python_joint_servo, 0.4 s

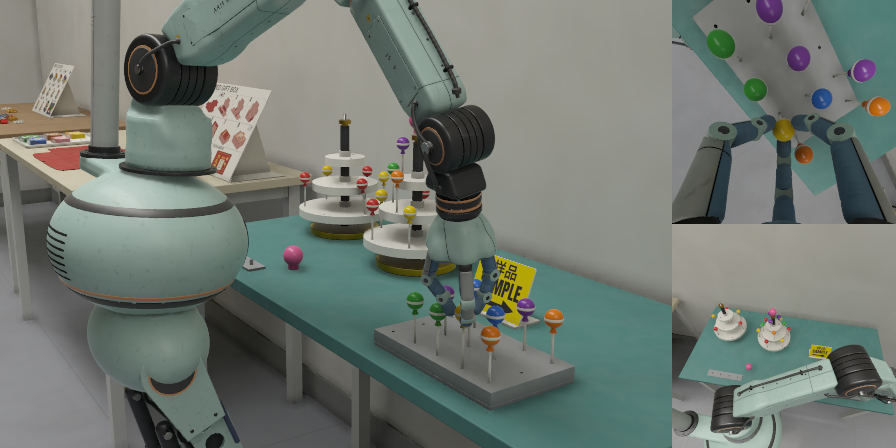R joints 73 53 87 25 43 -29, 202 -521 113, 19 10 -98, 45 -89 -1, 21, tips 0 -19 146, 16 9 146, -16 9 146. Torso joints 313. Base. Camera -503 -1315 499, 51 82 -24, 85 -53 0
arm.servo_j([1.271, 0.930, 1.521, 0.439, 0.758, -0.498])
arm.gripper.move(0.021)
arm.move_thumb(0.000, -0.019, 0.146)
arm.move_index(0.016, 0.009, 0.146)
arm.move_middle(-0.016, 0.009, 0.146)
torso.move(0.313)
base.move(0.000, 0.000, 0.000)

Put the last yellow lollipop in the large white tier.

arm.servo_j([1.242, 0.765, 1.604, 0.405, 0.833, -0.474])
arm.gripper.move(0.006)
arm.move_thumb(0.000, -0.014, 0.143)
arm.move_index(0.009, 0.005, 0.143)
arm.move_middle(-0.008, 0.005, 0.143)
